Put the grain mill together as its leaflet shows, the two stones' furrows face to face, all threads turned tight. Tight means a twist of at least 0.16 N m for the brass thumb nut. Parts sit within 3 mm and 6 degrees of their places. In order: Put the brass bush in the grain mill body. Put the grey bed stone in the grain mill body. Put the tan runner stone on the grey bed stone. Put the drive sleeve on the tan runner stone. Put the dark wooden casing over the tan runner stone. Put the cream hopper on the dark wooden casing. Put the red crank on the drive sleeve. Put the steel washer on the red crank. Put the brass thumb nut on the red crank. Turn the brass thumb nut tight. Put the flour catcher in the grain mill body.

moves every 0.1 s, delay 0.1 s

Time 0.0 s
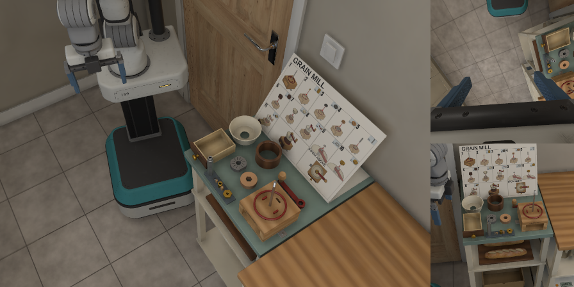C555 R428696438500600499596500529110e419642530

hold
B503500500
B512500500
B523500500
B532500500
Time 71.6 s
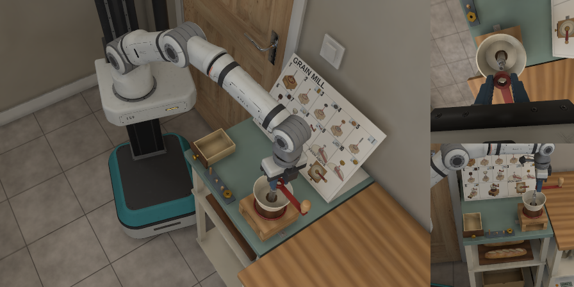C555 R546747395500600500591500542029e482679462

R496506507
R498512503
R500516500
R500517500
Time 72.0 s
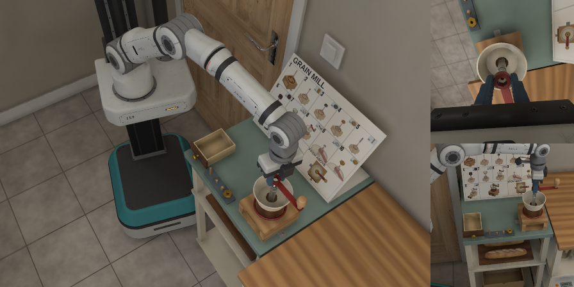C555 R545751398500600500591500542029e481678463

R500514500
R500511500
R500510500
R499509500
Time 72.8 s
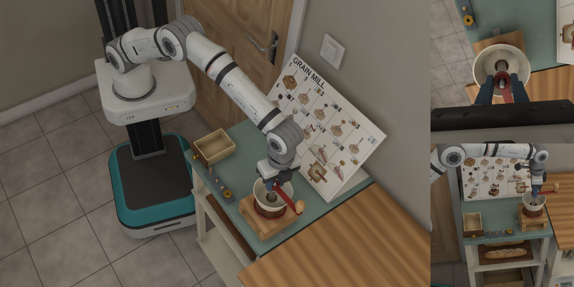C555 R545756398501600499591500542029e481678462

R500507500
R500504499
R500501499501499501500
R499499499
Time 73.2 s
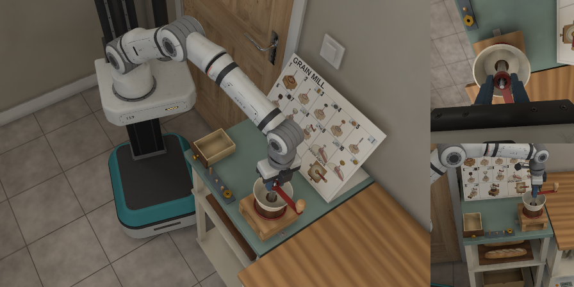C555 R545756398500600500591500542029e482679462

R499499499500499500500
hold
R500498500
hold
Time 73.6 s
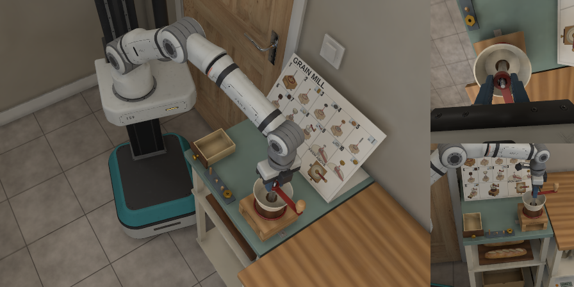C555 R545756397500600500590500543029e482679462

hold
R500499501
R501500501
R501501501
R500503500
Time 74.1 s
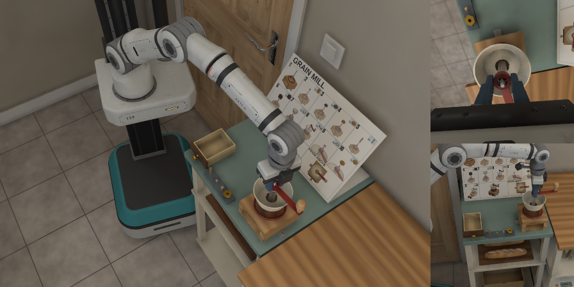C555 R545756397500600500590500543029e482679462

R500504500
R500504500
R500504500
R500504500
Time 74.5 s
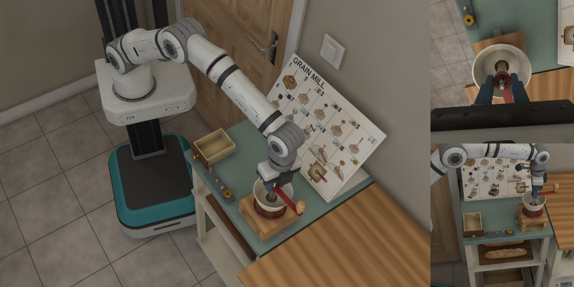C555 R545758397500600500590500543029e482679462

R500504500
R500503500
hold
hold
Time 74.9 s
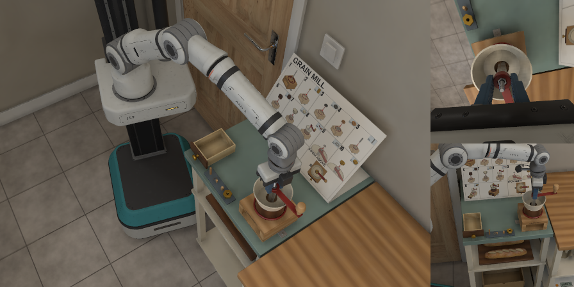C555 R545759397500600500590500543029e482680461

R500502500500500500512
hold
hold
hold
hold
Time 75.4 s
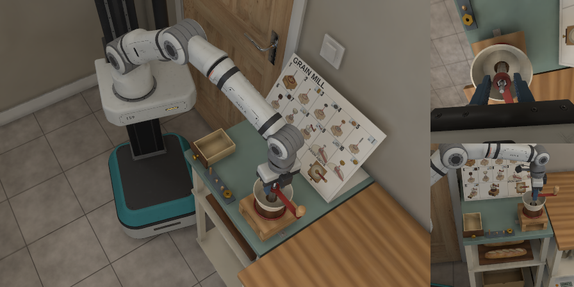C555 R545760397500600500590500543041e482680461

hold
R500496501
R500489500
R494484504
R485482512500499500500
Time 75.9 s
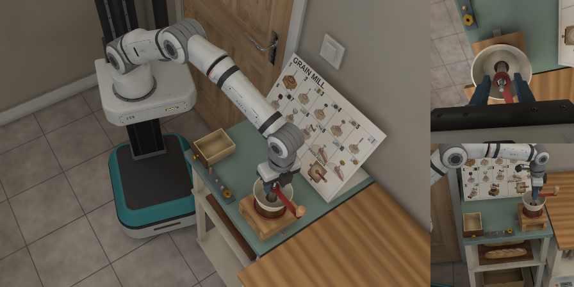C555 R545757397500600500590500543041e481678462

R474491521500498500500
R466509527500497500500
R461523530500497500500
R460527531500497500500
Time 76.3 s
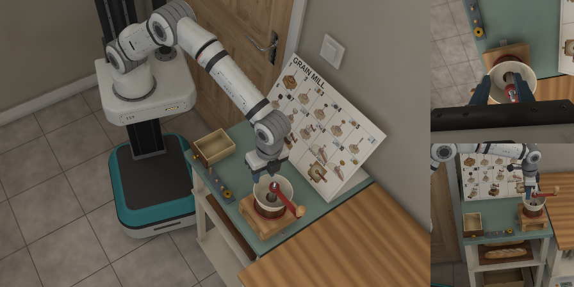C555 R533757407500600500589500546041e472665470

R460526532500497500500
R460526532500497500500
R460528531501497501500
R461531530501497501500
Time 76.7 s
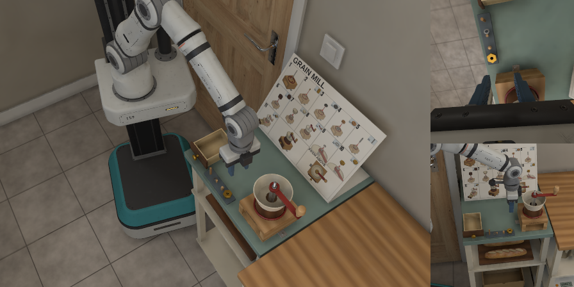C555 R516769420501600500586500550041e464657477

R467534526500497500500
R475537520500498500500
R485534512
R493526505
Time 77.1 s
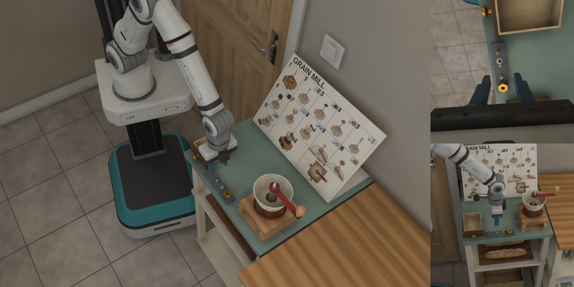C555 R503784430500600500585500553041e463657476

R498515502
hold
hold
hold
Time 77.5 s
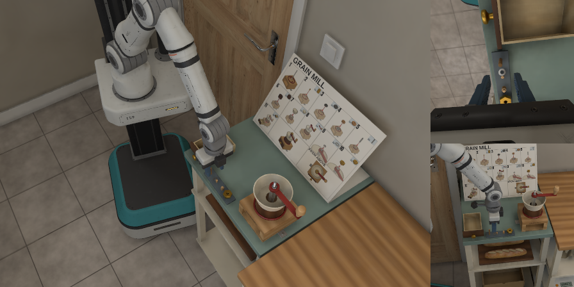C555 R502790431500600500585500553041e464659474

hold
R499504500500499500488
R499508500
R499513500
R500516500
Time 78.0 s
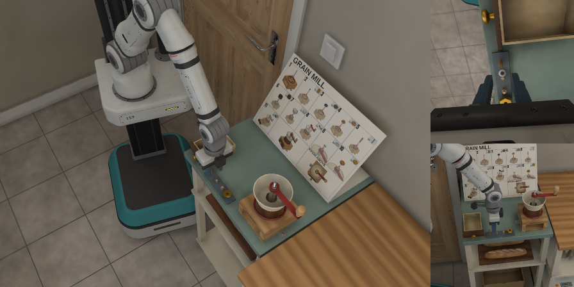C555 R502792431500600500584500554029e466660473

R500517501
R500515501
R500512500
R500509500
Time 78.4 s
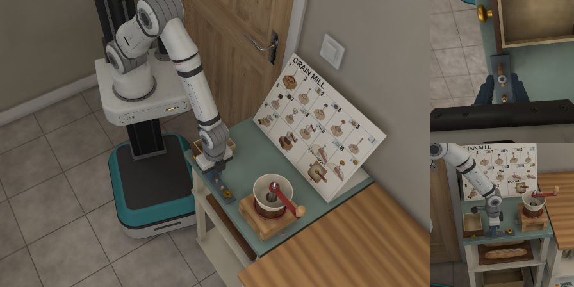C555 R502799431500600500584500554029e468664469

R500505500
hold
hold
hold
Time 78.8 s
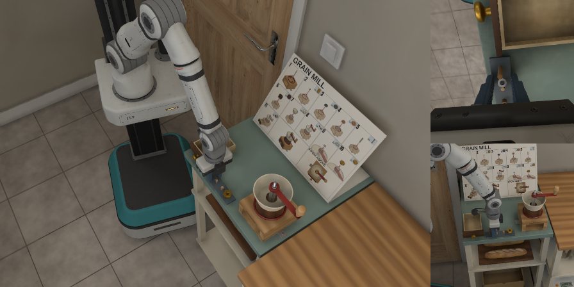C555 R502801431500600500584500554029e469665469

R500500500500500500472
hold
hold
hold
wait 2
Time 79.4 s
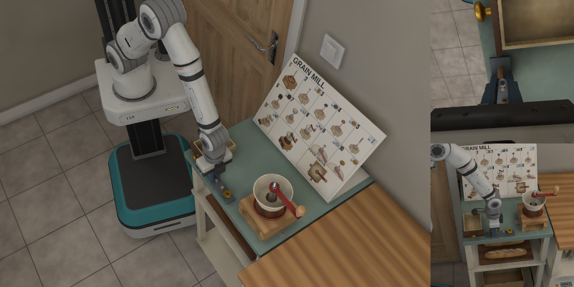C555 R502801431500600500584500554014e469665469

R499496501
R498490502
R499478501
R501465499501501500500
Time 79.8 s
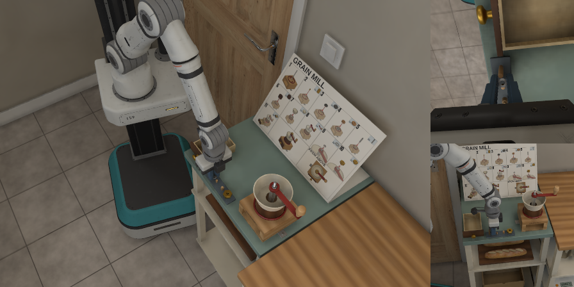C555 R501797431500600500584500554014e467662471

R507457494503507502500
R516455485507517504500
R525458477512525505500
R531462472515530505500
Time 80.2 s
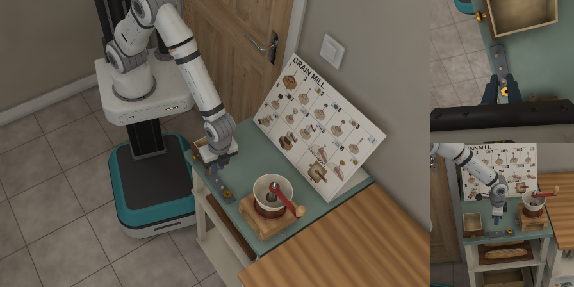C555 R507778426497599510594499534014e464659473

R533465470516532504500
R534466470516533502500
R534466470516533499500
R535466469516533497500
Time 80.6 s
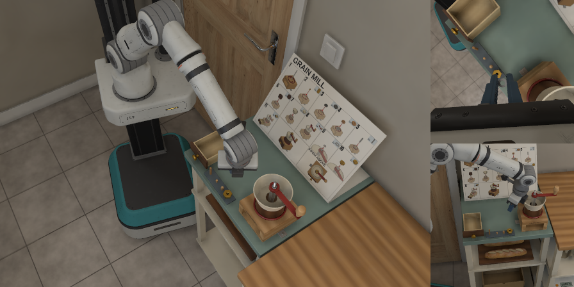C555 R522762413504594533599500487014e469670461

R535466469516533495500
R535467469515533493500
R532470472513531492500
R528476475511527492500
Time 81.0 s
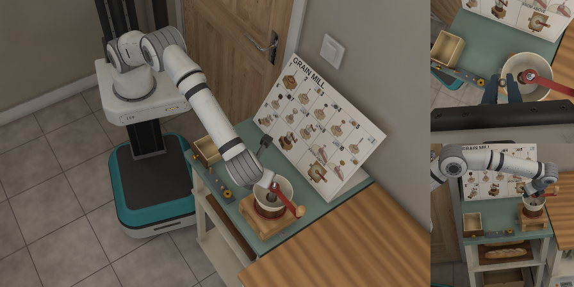C555 R536748400531584545582500443014e469680451

R521487481508520493500
R512501489505512495500
R506507495502506498500
hold
